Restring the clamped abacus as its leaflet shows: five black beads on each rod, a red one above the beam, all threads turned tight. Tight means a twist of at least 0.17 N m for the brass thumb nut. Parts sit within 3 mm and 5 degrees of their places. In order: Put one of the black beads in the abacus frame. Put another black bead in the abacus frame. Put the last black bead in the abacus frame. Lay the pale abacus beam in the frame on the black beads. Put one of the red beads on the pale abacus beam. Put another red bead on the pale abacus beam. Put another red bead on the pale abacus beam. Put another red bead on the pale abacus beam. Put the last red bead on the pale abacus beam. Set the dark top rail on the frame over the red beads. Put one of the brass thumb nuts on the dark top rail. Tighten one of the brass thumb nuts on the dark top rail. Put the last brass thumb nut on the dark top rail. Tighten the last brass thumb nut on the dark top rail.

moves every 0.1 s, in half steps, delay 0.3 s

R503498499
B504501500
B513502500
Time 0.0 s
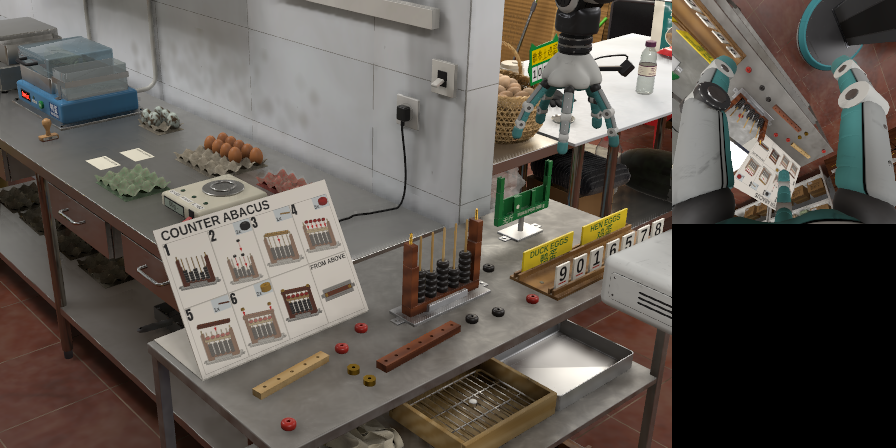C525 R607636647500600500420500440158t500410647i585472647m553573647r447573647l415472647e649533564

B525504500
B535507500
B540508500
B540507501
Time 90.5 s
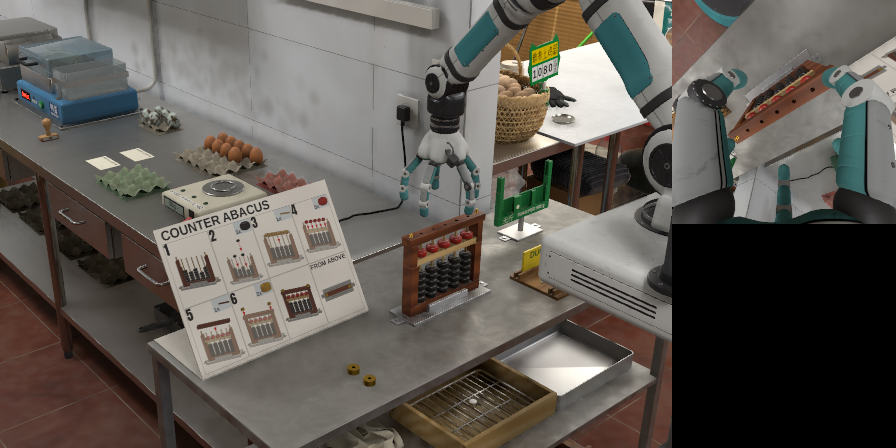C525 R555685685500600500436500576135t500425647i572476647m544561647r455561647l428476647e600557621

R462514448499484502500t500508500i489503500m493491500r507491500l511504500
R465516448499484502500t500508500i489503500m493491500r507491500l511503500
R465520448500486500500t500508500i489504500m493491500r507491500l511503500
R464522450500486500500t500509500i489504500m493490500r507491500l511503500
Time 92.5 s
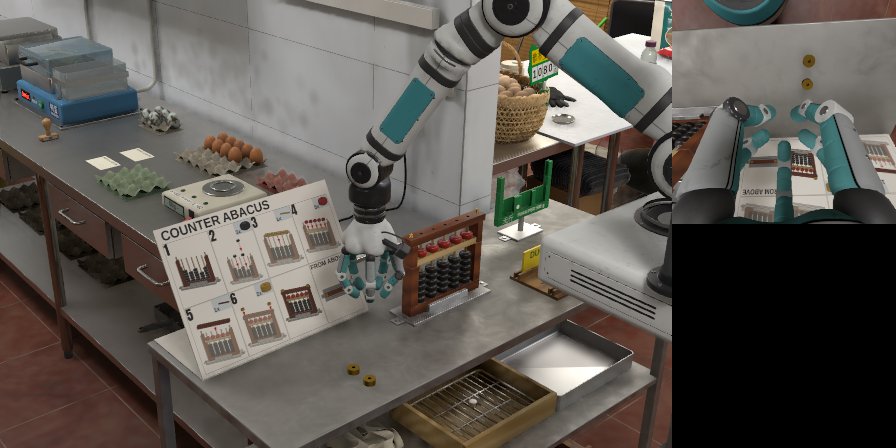C525 R515711632501600500404501530040t500471647i526491646m516522646r484523646l474491646e571569603

R483556475
R487556480
R493550486
R498540492
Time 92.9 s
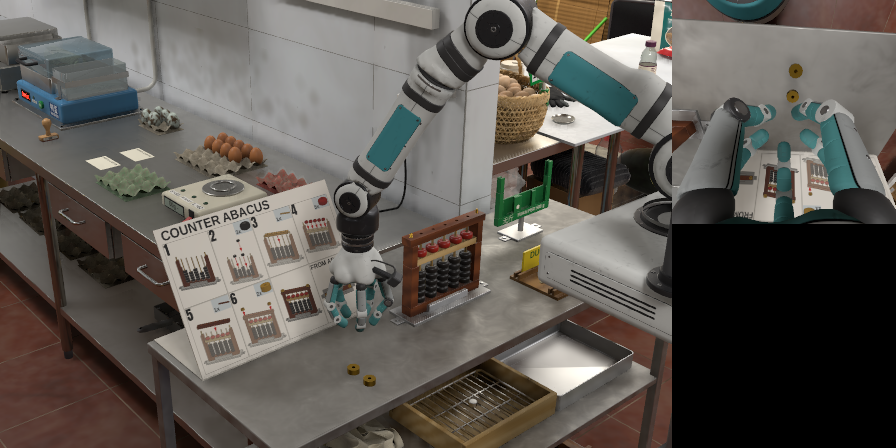C525 R509722624501600500402501520042t500471647i527491647m517524647r483523646l473491646e565577601

R502530497
R503518499
R502506501
R503500499
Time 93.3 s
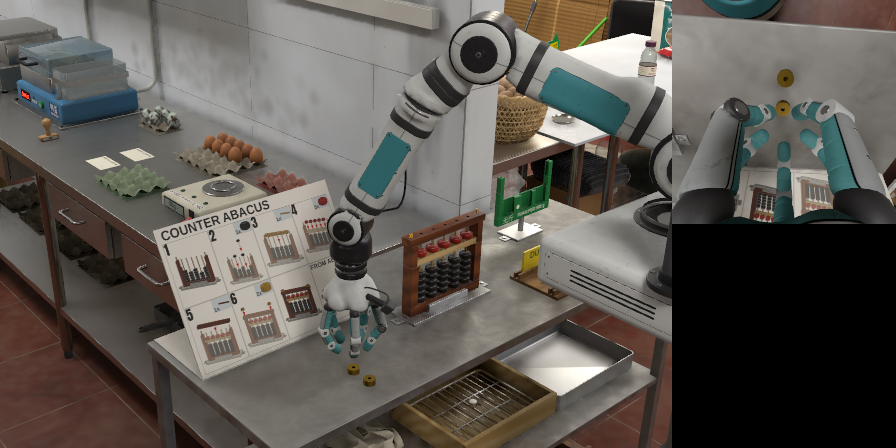C525 R507734621501600500402501520042t500471647i527491647m517523647r483523646l473491646e560586600

hold
hold
R503516499499498502500
R503536499t500503500i498501500m499499500r501499500l501500500
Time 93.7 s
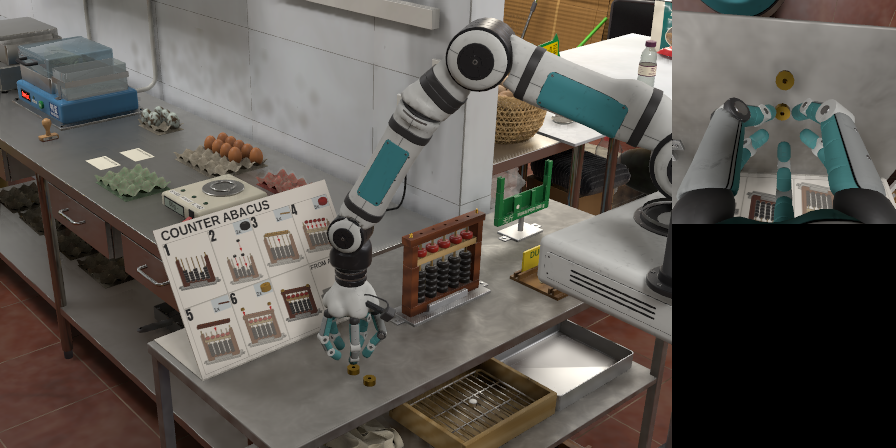C525 R507736621501600500402501520042t500471647i527491647m517523647r483523646l473491646e559588601

R503544499t500506500i494502500m497496500r503496500l504501500
R502536501t500509500i491503500m495493500r505493500l508502500
R503520499t500506500i494502500m493491500r506491500l510503500
R503506499t500506500i494502500m496495500r503496500l504502500
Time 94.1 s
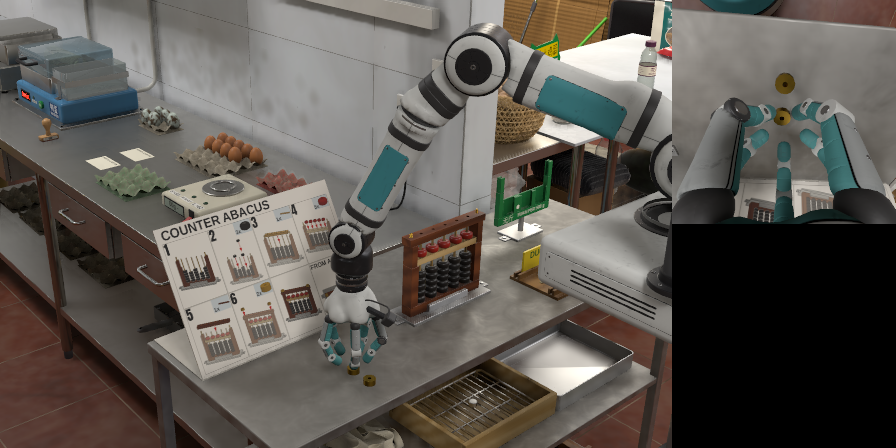C525 R507741621500600499402500519042t500471647i527491647m517523647r483523646l473491646e558591601

Rt500505500i495502500m497496500r503496500l505502500
Rt500504498i494502498m497496498r503496498l504501498
Rt500508495i489503493m493490493r507489493l511503494
Rt500512492i484505489m490486489r511484488l516505489
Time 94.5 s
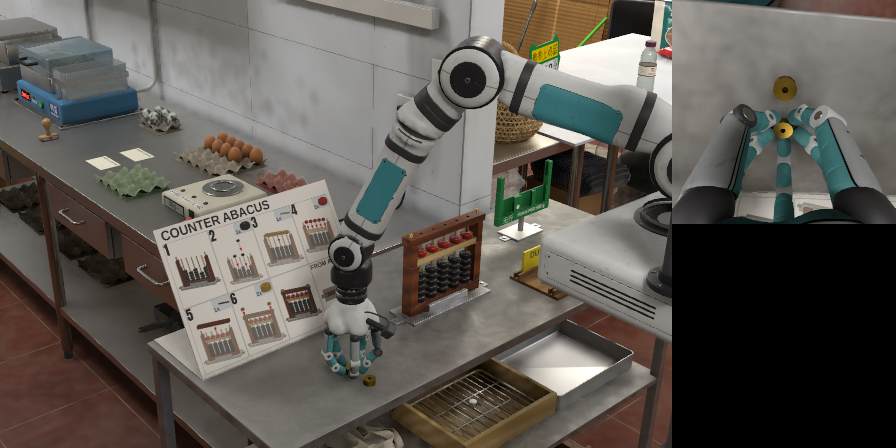C525 R507746621500600499402500519023t500480647i519494647m511516647r488516647l481494647e556596602

hold
Rt500512493i485506490l516506490
R503494502500498500500i485506491m491487491
R507478507500488500500r510485490
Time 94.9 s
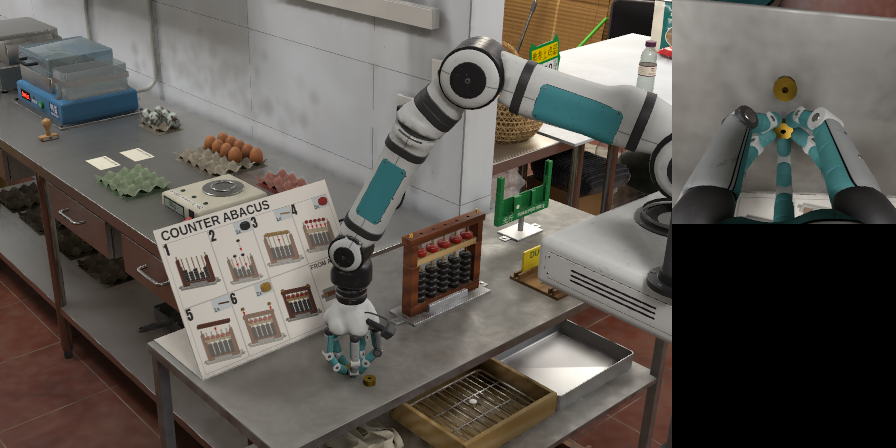C525 R507746621500600499402500519019t500482646i516494646m509513645r490514646l483494646e556596602

R512460515500476500500
R517448525502468501500
R522446532500464500500
R524446533500462500500r509484489
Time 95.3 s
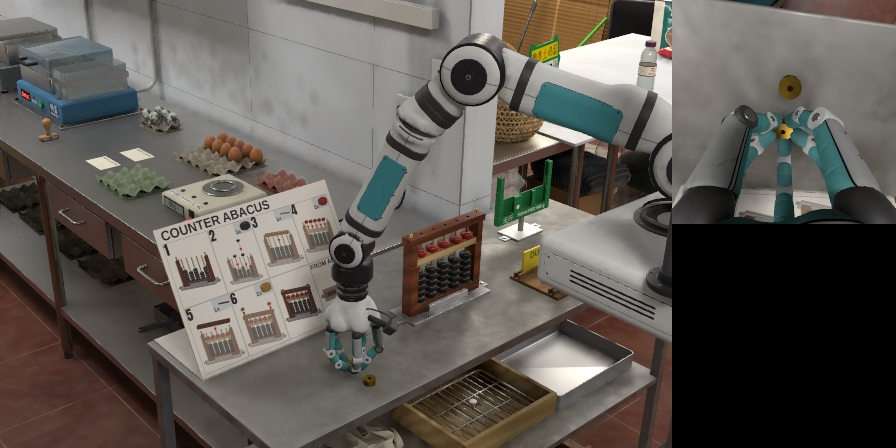C525 R508743622500600499401500513018t500482645i516494645m509513645r490515646l483495645e557595602

R526448534500462500500
R524448535500462500500
R526448537500462500500
R526448537501462498500
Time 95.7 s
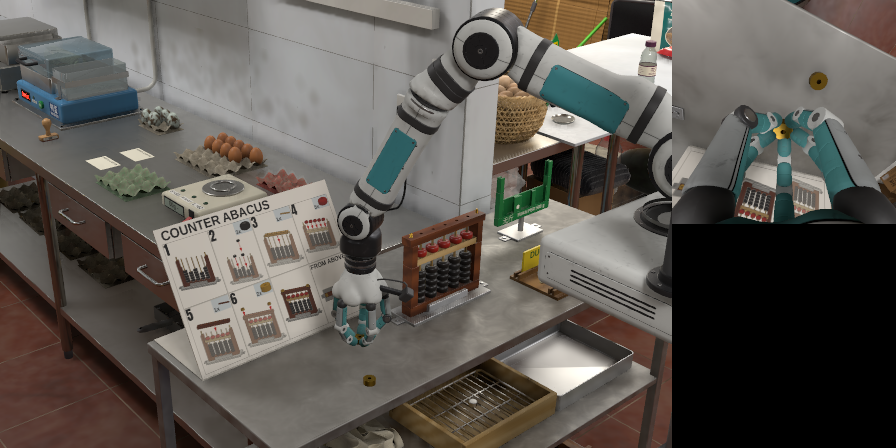C525 R512732629500600500401500486018t500482645i516494645m509513645r490514645l483495645e562585605

R526448537501462498500
R525448538500462500500
R528450538500462500500
R528450538500462500500
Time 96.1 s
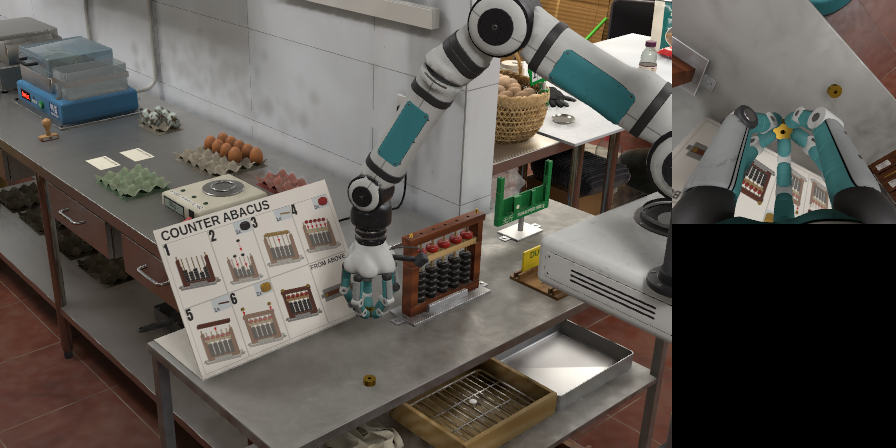C525 R517721637500600500409500458018t500482645i516494645m509513645r490514645l483495645e568577608

R526450537500462500500
R526450537500462500500
R526450537501462498500
R527450539501462498500i486507491r509483489
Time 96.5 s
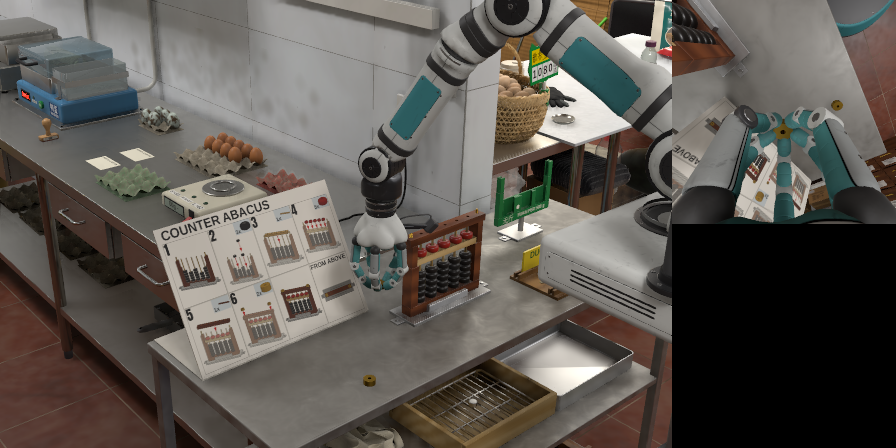C525 R522711645500600500425500434018t500482645i516494645m509513645r490514645l483495645e575569610

R527452539500462500500
R528452540500462500500
R528452540500464500500
R528452540500462500500
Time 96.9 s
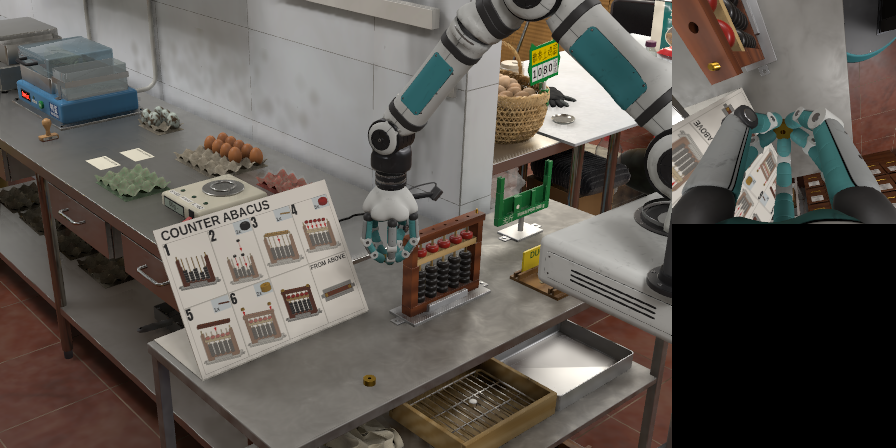C525 R527700654500600500447500415018t500482645i516495645m509513645r490514646l483495645e582564611

R528456540500462500500
R529458543500462500500
R531464544500464500500
R529484539500466500500m492487492r509483489l516507491
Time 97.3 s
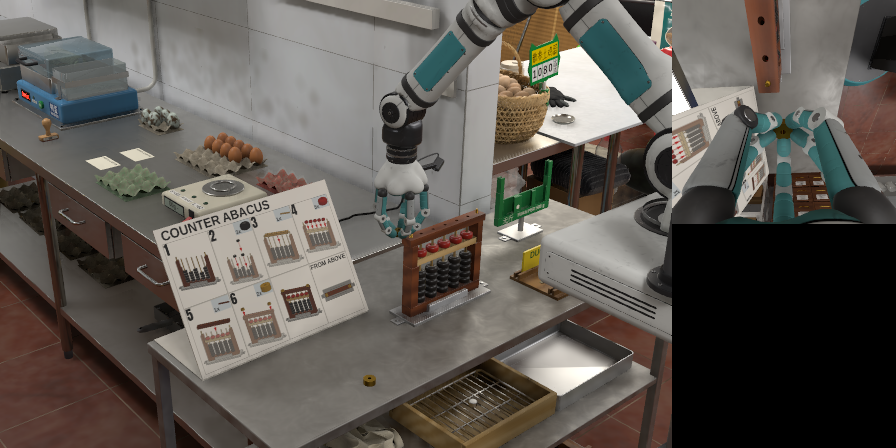C525 R533691662500600500473500404018t500482645i516495645m509513645r490514646l483494645e588559612

R523502530500470500500
R513508516501482498500
hold
hold
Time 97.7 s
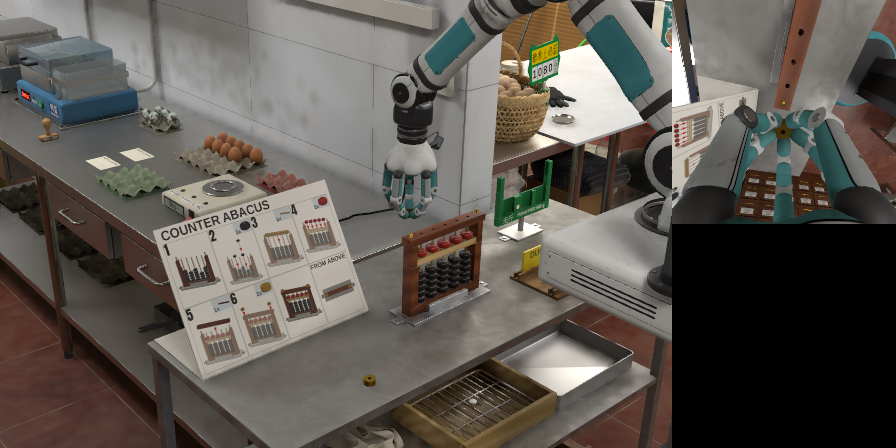C525 R538686671500600500499500400018t500482645i516495645m509513645r489514646l483495645e593557615

hold
R506516499
R507534500
R506538502
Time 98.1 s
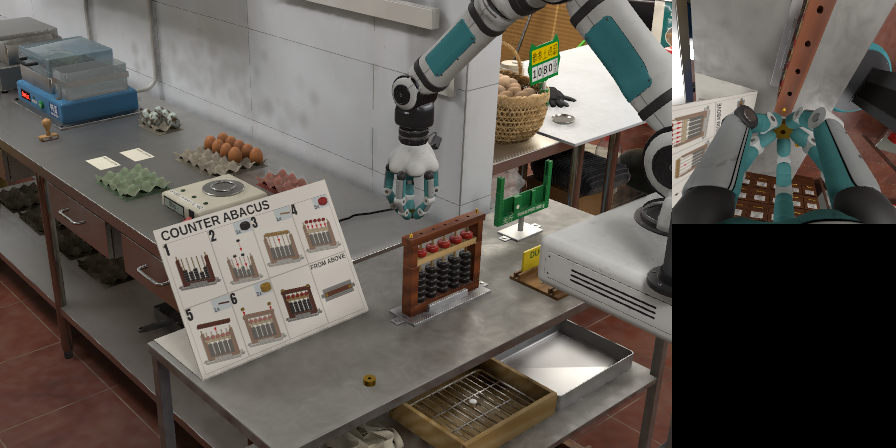C525 R539686673501600500504500400018t500482645i516495645m509513645r489514646l483495645e593558616

R503530502
R503516499t499512494i486506492l516508490
hold
R504498498
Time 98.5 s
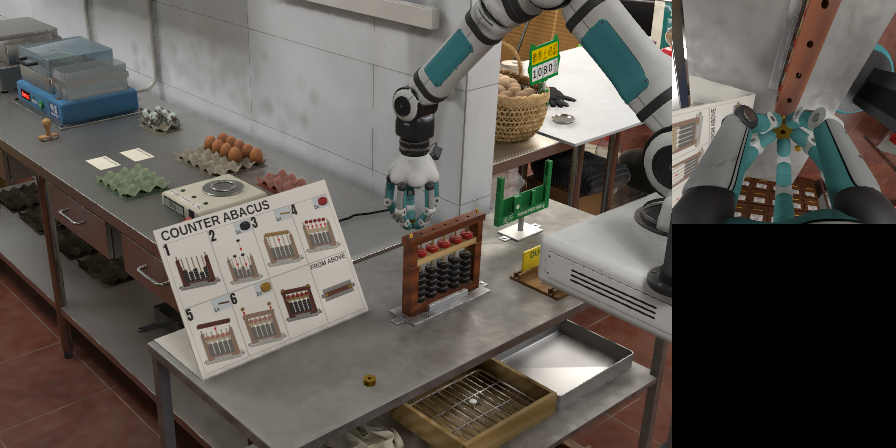C525 R539693673501600500504500400018t500482645i516495645m509513645r489514646l483495645e591561618

hold
hold
hold
R503502499
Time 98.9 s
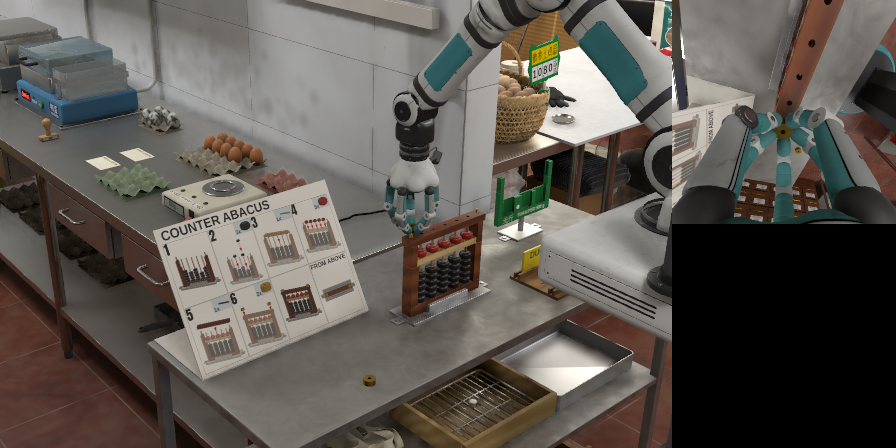C525 R539695673501600500504500400018t500482646i516495645m509513645r489514646l483495645e590562619

R503508499
R502512501
R502510501
R503506499
hold
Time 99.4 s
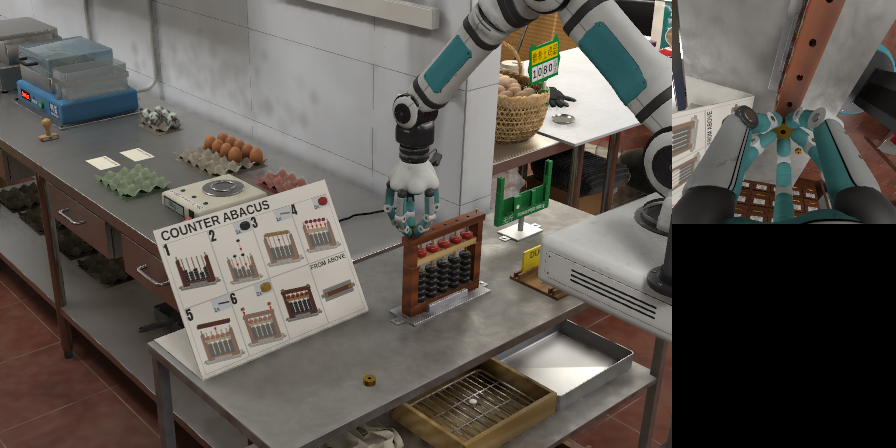C525 R539696673501600500504500400018t500482646i516495645m509513645r489514646l483495645e590562619

hold
R503500499500544500500
R503500499500588500500t499512493r509482488l517507490
R504500501500604500500
R504500501500606500500
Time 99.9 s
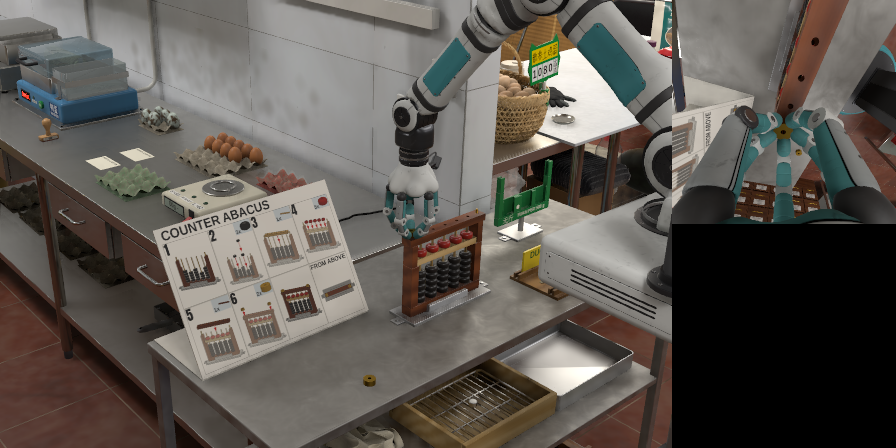C525 R539697673501600500504500400018t500483646i516495645m509513645r489514646l483495645e589563620

R504500501500606500500
R504500501500606500500
R504500501500608500500
R504500501500608500500
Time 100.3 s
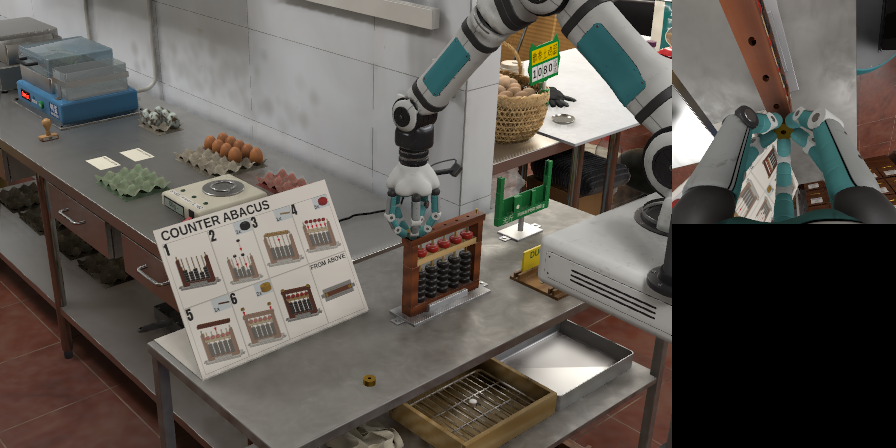C525 R539697673501600500438500421018t500483645i516495645m510513646r489514646l483496645e589564620

R504500501500606500500
R504500501500606500500
R504500501500606500500
R504500501500606500500t499512494i486507492m490488491l517505490
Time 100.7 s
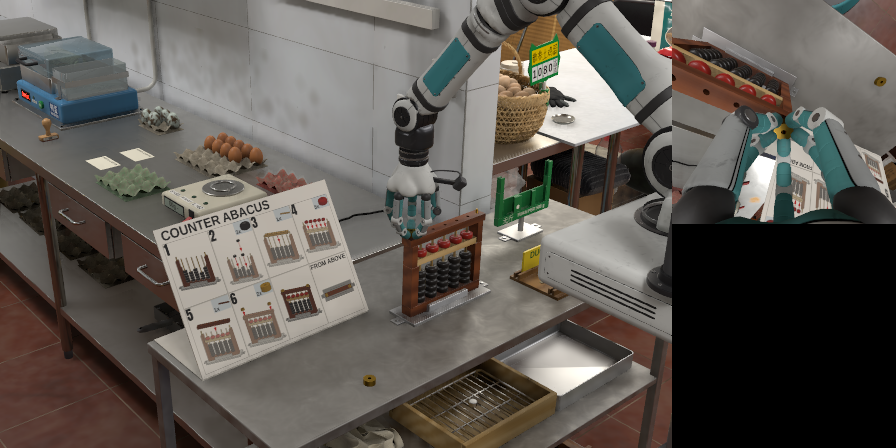C525 R539697673500600500401500489018t500483645i516495646m510513646r489514646l483496645e589564620

R504500501500606500500
R504500501500606500500
R506500499500606500500t499512493i486507491r510482487l516506490
R506500499500606500500
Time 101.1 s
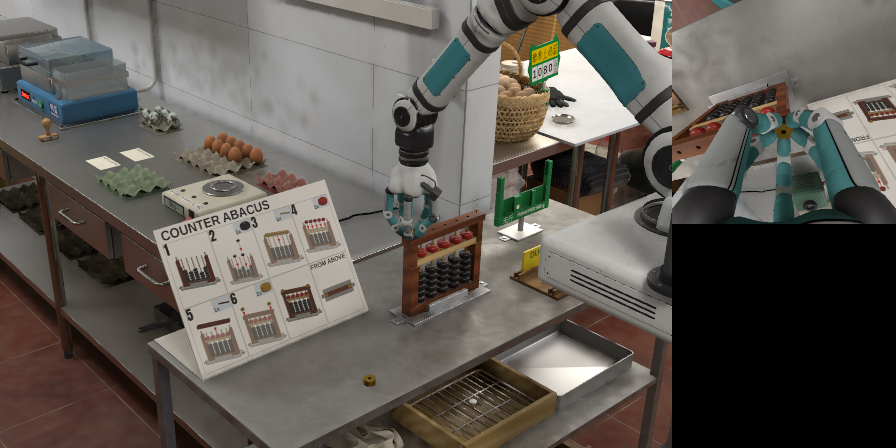C525 R539697673500600500422500562018t500483646i516495646m510513646r489514646l483496645e589564620

R506500499500606500500
R506500499500606500500
R506500499500606500500
R506500499500608500500
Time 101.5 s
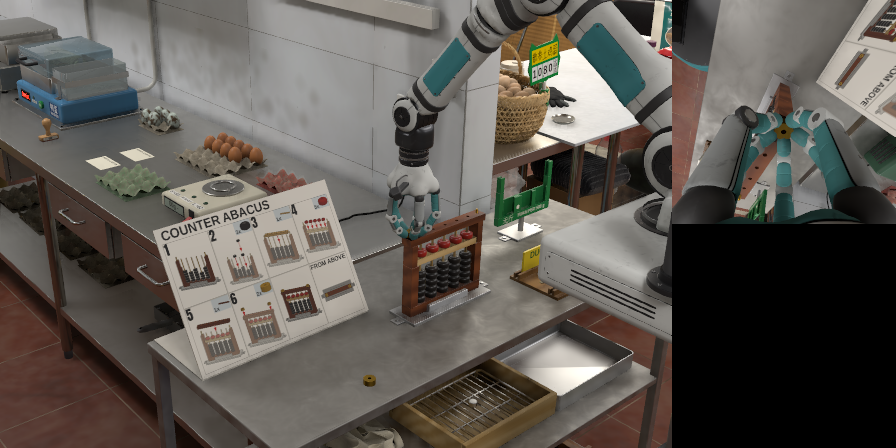C525 R539697673500600500489500599018t500483646i516495646m510513646r490514645l483495645e589564620

R506500499500608500500
R506500499500606500500
R506500499500606500500
R506500499500606500500
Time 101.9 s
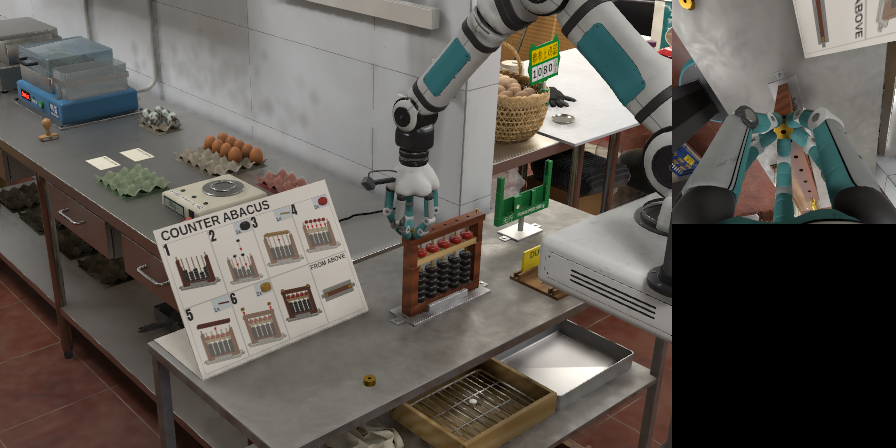C525 R539698673500600500563500578018t500483646i516495646m510513646r490514645l483495645e589563620

R506500499500606500500t499511494i488506493m492490493r508485490l514505492
R504500498500606500500t500504498i495503498m497496498r503493497l506502497
R504500498500604500500t500499500i501500500m501500500r500500501l500501500
R504500498500574500500r500501500l499500500
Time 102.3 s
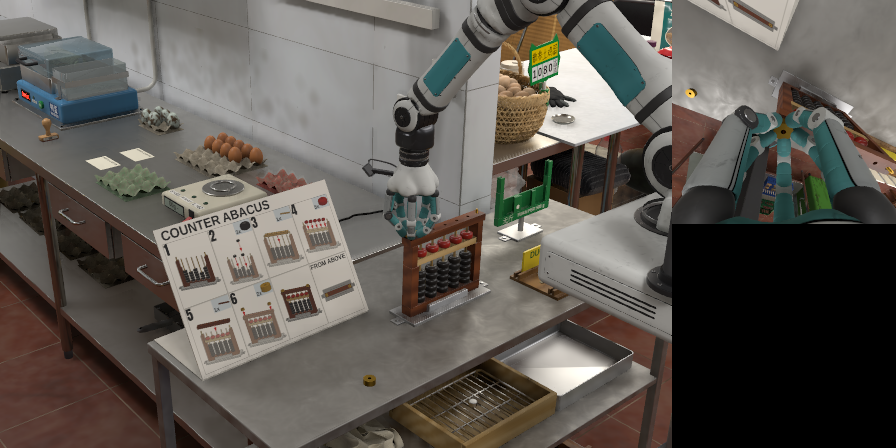C525 R539698673500600500600500510018t500482646i516495646m509513645r490514645l483495645e589563620

R503500499500532500500m500501500
Rt500499500i501500500m500501500r499500499
R503500499t500498500i502500500m501502500r498501500l499499500
Rt500496499i504499499m502503499r497502499l497498499
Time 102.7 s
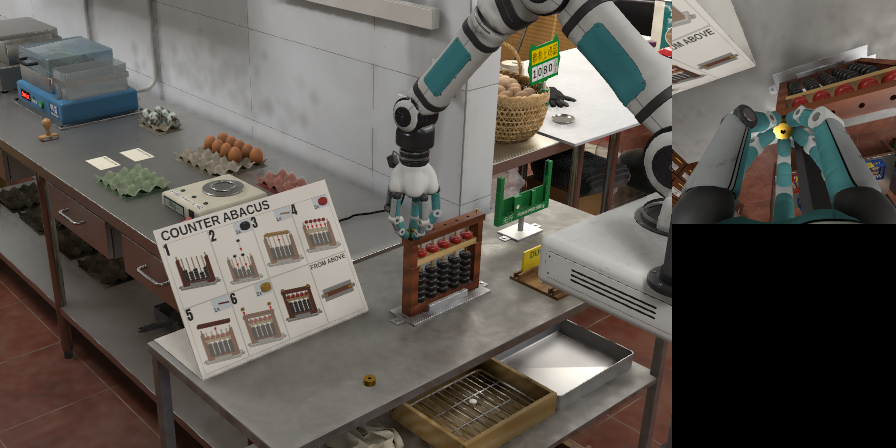C525 R539697673500600500582500443021t500481646i518494646m511514646r489516646l482495646e589563620

Rt500497499i503500499
R503498499500486500500t500498500i502499500m502503500r499501500l498499500
R503498499500448500500t500499501i502500501r499501501
R503498499500412500500t500499501m501502501r499501501l499500501
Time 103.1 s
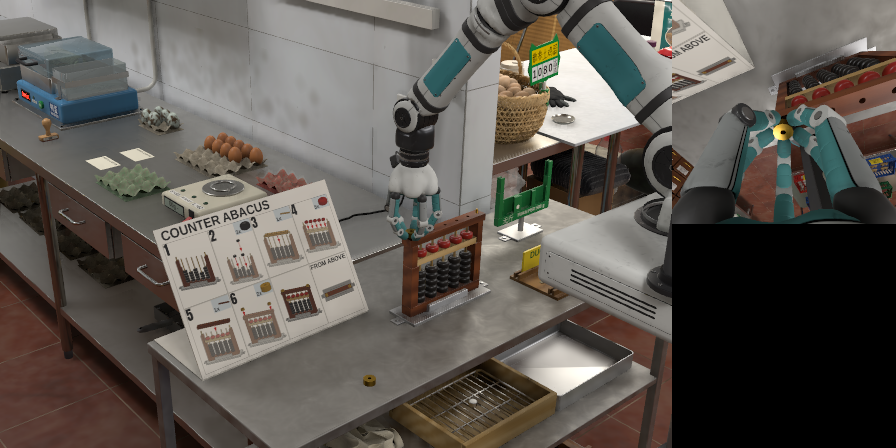C525 R539698673500600500581500441025t500479646i519493646m512516646r488517646l480494646e589564620

R503496499500396500500i502500501m501502501r499501501l499500501
R503496499500394500500
R504498501500396500500l499499501
R504498501499396502500r500501500
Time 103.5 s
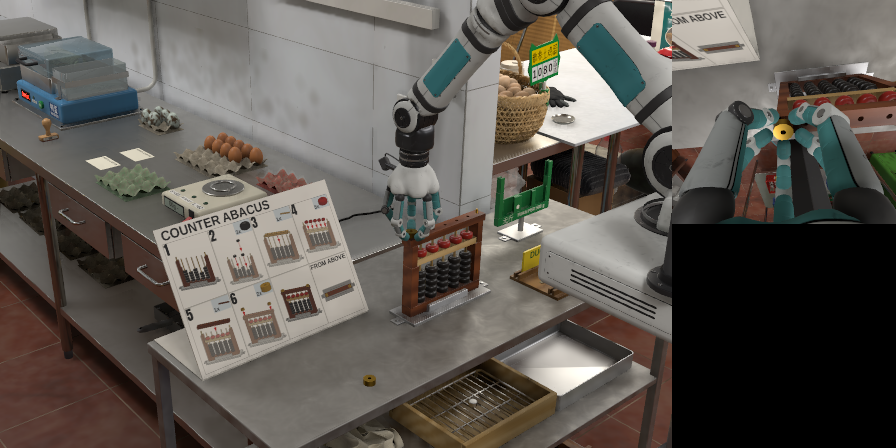C525 R539698673500600500596500473030t500476646i522493646m513518646r486518646l478493646e589564620

R503498499499394502500
R503498499500394500500
R503498499500394500500
R503498499500394500500
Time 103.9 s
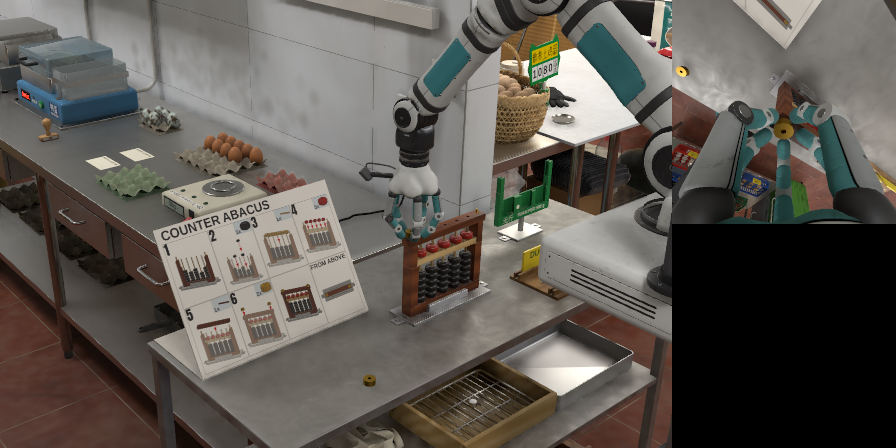C525 R539698673500600500587500549032t500476646i523493647m514520646r486519646l477492647e589563620

R503498499500396500500
R503498499500396500500
R503498499500394500500
R503498499500394500500
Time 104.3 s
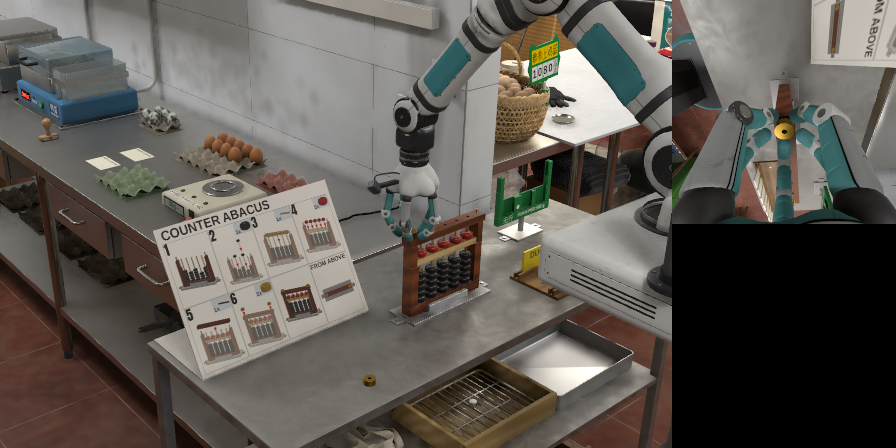C525 R539698673500600500526500597032t500476646i523493647m514520646r486520646l477492647e589564620

R503498499500394500500
R503498499500396500500
R503498499500396500500
R503496499500394500500
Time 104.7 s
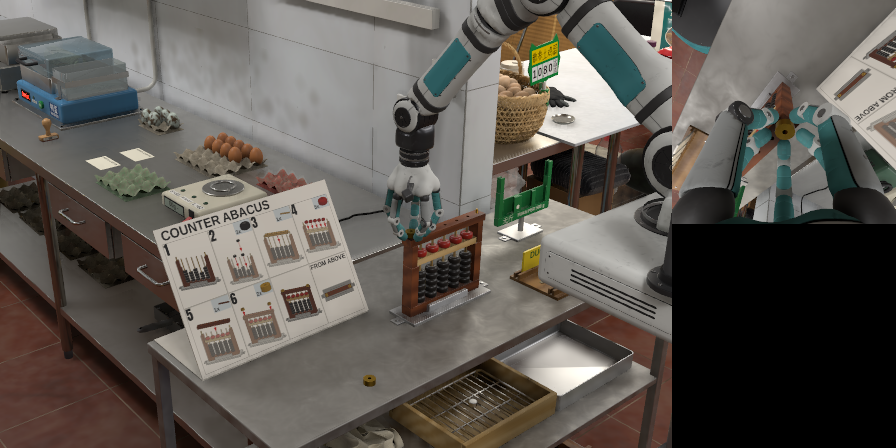C525 R539698673500600500450500587032t500476646i523493647m514520646r486520646l477492647e589564620

R503496499500394500500
R503498499500394500500
R503498499500394500500
R503498499500396500500
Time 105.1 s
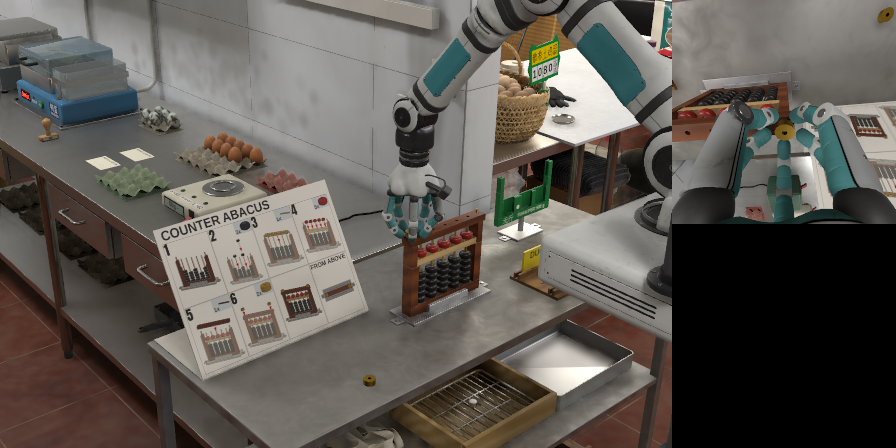C525 R539698673500600500403500526032t500476646i523493647m514520646r486520646l477492647e589563620

R503498499500396500500
R503498499500394500500
R503498499500394500500
R503498499500394500500
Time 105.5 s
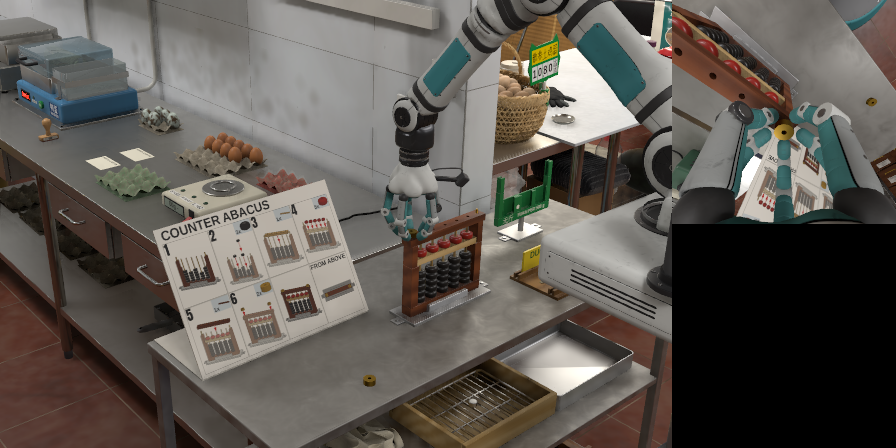C525 R539698673500600500414500449032t500476646i523493647m514520646r486520646l477492647e589563620

R503498499500394500500
R504498501500396500500t500502500i498500500m499499500r501498500l503501500
R504498501500396500500t500504500i495501500m498497500r503496500l505502500
R503498499499408502500t500504500l505502500
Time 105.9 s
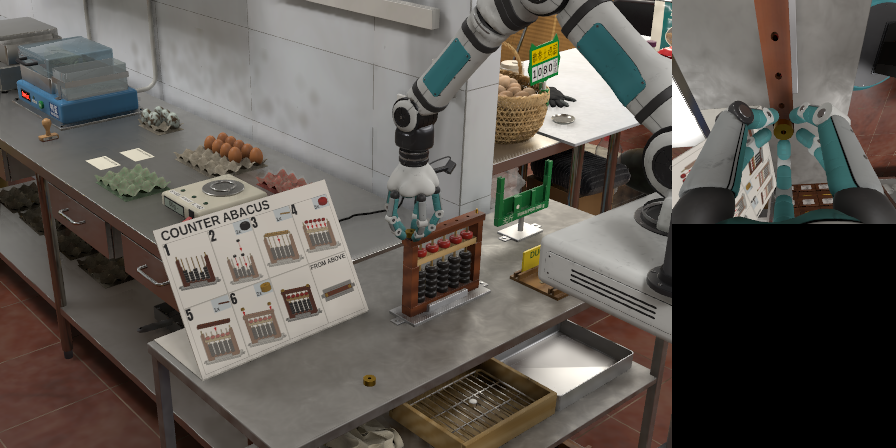C525 R539698673501600500476500403032t500476646i523493647m514520646r486520646l477492647e589564620

R503496499499446502500t500504500i495502500m498496500r503496500l506502500
Rt500504500i496501500m498496500r503496500
Rt500501500i499500500m500499500r501499500l503501499
Rt500504497i494502496m497496497r504495496l508503495
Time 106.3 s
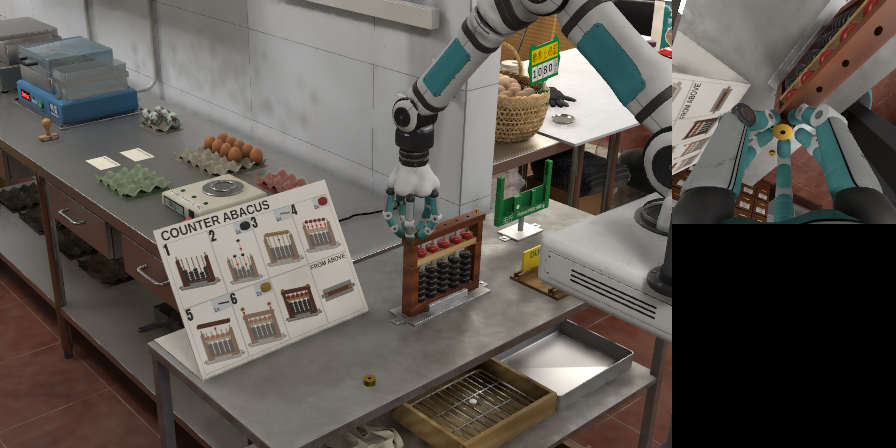C525 R539698673500600500548500412026t500479646i520493647m513518646r488517647l480494647e589564620

R503500499500514500500t500507495i489504493m494492494r506491493l513505492
R503500499500552500500t500509495i487504492m492490493r508489492l515506491
R503496499500588500500
R504496501500604500500t500509496i488504493r507489493l515505491
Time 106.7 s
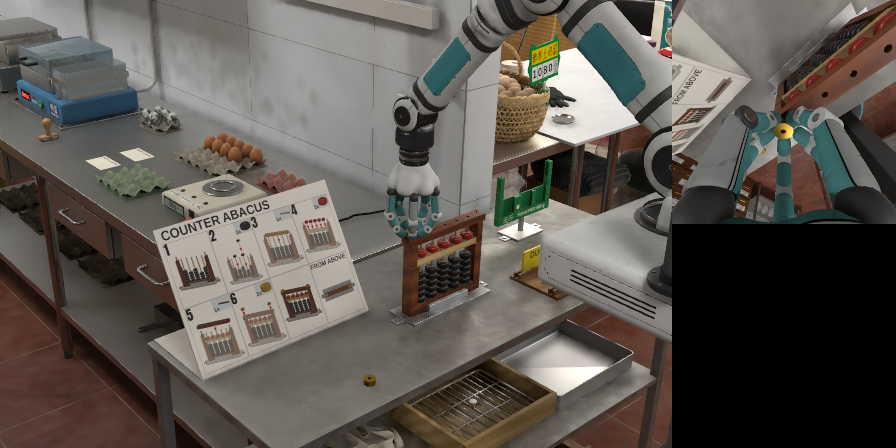C525 R539697673500600500555500416022t500481647i517494646m511515646r489515647l482494648e589563620

R504496501500606500500t500510495i486505492m491489493r508487492l517506490
R503496499500606500500t500511494i484505490m490488491r509485490l519506488
R503496499500606500500
R503496499500606500500
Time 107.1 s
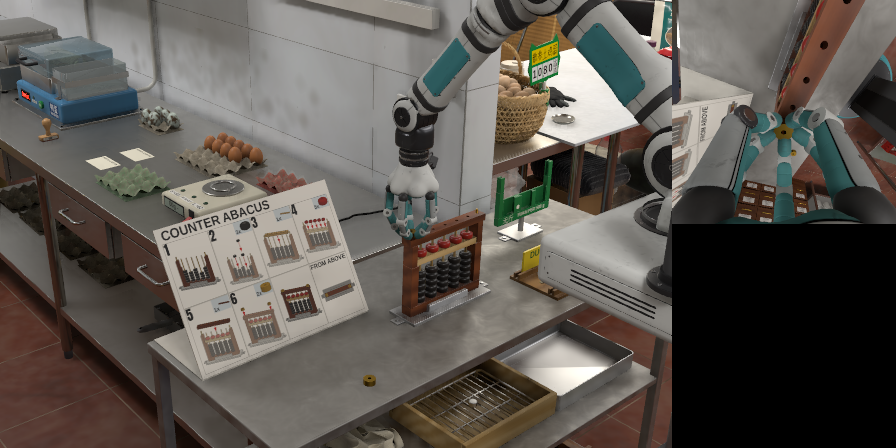C525 R539698673500600500502500400019t500482645i516495645m511514645r490515645l483494646e589564620

R504496501500606500500m489488491
R504496501500604500500
R504496501500604500500
R504496501500606500500
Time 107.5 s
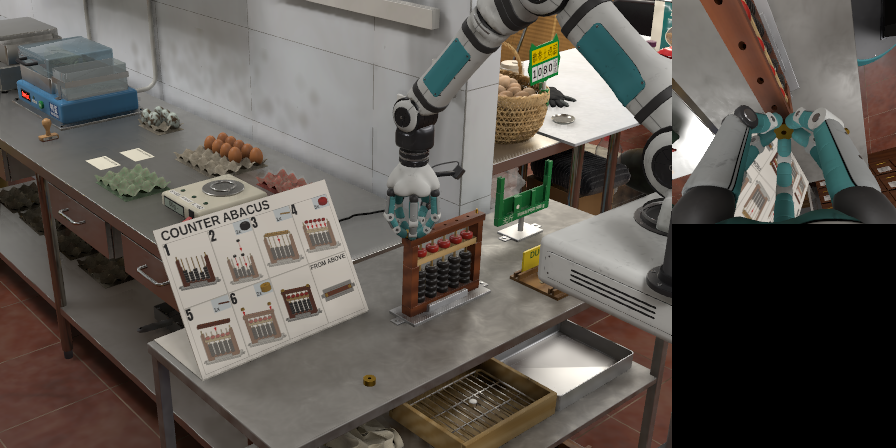C525 R539698673500600500430500428019t500483645i516495645m511514645r490514645l484494646e589564620

R504496501500606500500
R504496501500606500500
R504496501500606500500
R504496501500606500500
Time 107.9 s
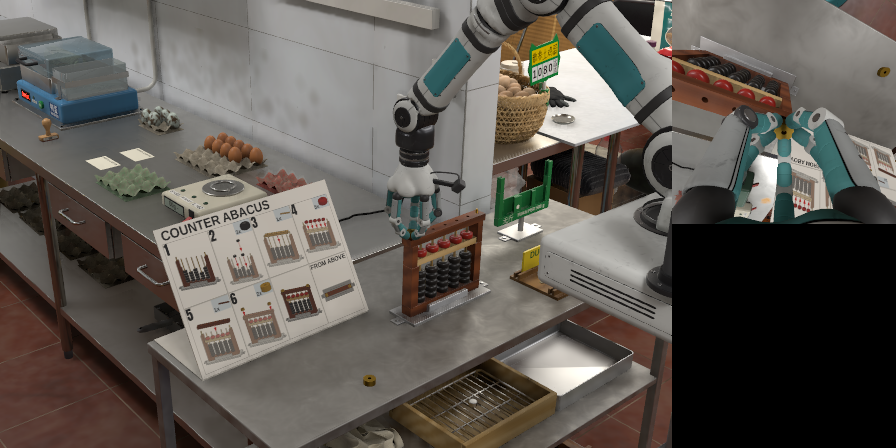C525 R539698673500600500400500498019t500483645i516496645m511514645r490514645l484494646e589564620

R504496501500606500500
R504496501500606500500r509485490l518507489
R504496501500606500500
R504496501500606500500
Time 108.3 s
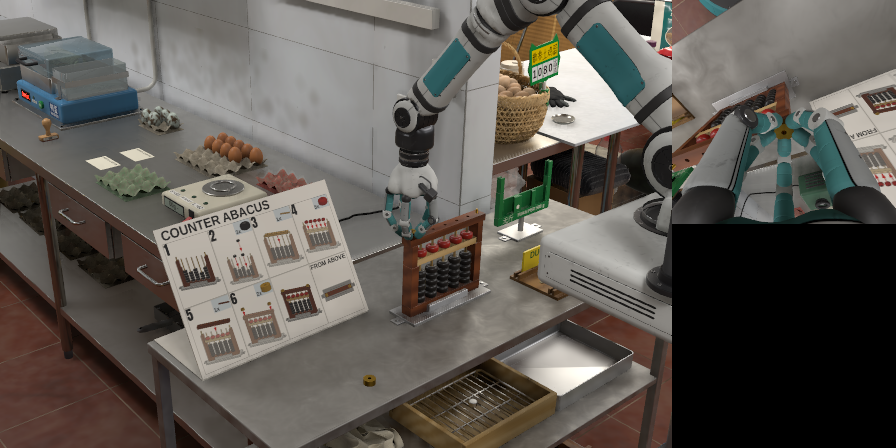C525 R539698673500600500429500570019t500483645i516495645m511514645r490514645l484494646e589564620

R504496501500606500500
R506496499500606500500
R506496499500604500500
R506498499500604500500
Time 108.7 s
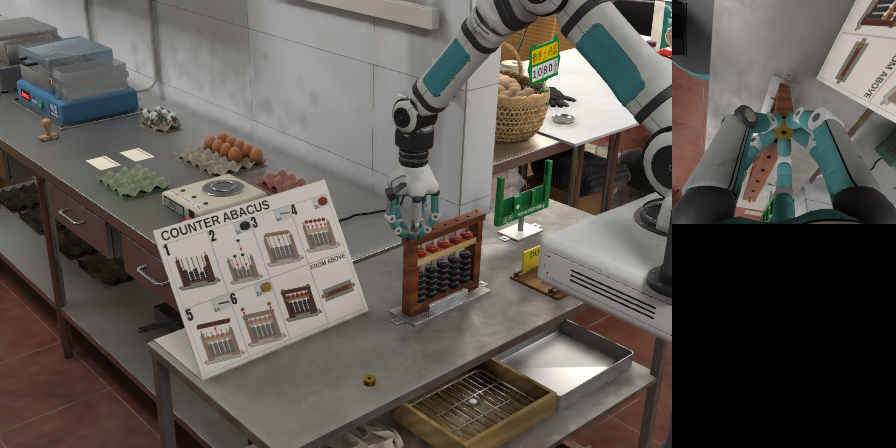C525 R539698673500600500500500600019t500483645i516495645m511514645r490514645l484494646e589564620

R506498499500606500500
R506496499500606500500
R506496499500606500500
R506498499500606500500
